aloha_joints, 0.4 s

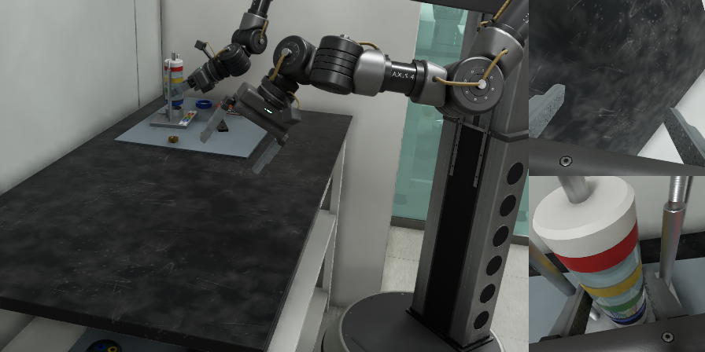R joints 47 65 -116 81 30 -49 -66, 483 -658 883, 68 -53 -50, -61 -79 0, 53. L joints 38 3 -31 74 -44 -64 -32, 659 36 957, 50 -24 -83, 79 -26 55, 110. Torso joints 900. Base. Camera 1145 935 1348, -49 -78 -39, -86 51 4
[0.659, 0.057, -0.548, 1.292, -0.772, -1.114, -0.558, 1.00, 0.816, 1.138, -2.020, 1.407, 0.522, -0.851, -1.144, 0.48, 0.900, 0.000, 0.000, 0.000]

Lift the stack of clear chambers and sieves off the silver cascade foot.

[0.787, 0.072, -0.969, 1.304, -0.739, -0.765, -0.928, 1.00, 0.817, 1.141, -2.021, 1.412, 0.526, -0.854, -1.148, 0.41, 0.900, 0.000, 0.000, 0.000]
